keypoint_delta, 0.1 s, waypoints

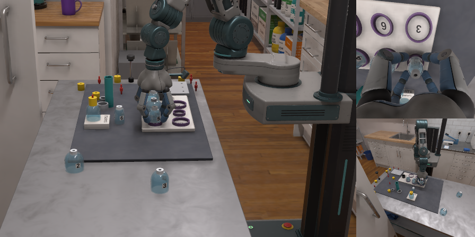R -65 687 1717, 0 100 0, -59 0 -80, 51, tips 0 -35 157, 35 0 157, 0 35 157, -35 0 157. Camera 743, 1 38 93, 100 -2 0

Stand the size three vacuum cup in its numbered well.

R500456497503501503497500496t500500500i501500500m500501499r499500500
